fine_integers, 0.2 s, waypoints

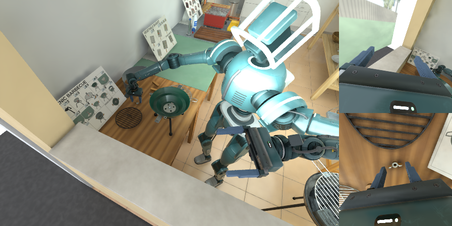R 566 -415 38, 0 -1 -100, 88 -48 1, 53. L 394 320 530, 95 -30 -7, -30 -95 1, 110. Base. Camera 602 455 941, -20 -59 -78, -95 32 0
56641,-41462,3840,26970,15939,-31,5257,39408,31977,53048,21321,-3154,19833,11000,0,0,0

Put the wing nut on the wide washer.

56638,-41460,2540,26949,15932,-2,5257,39409,31979,53018,21322,-3153,19833,11000,1,32,-3
